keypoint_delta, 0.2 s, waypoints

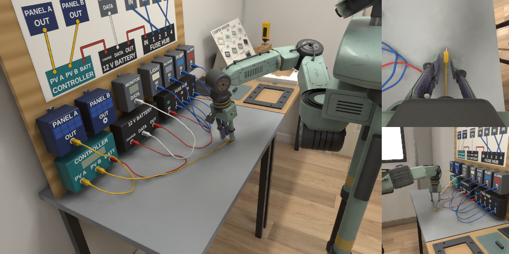R 110 609 963, 17 98 15, 66 0 -75, 24. Base. Camera 648, -3 51 86, 100 6 0

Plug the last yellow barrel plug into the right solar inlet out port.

R500513499499501500499501500 B500500500
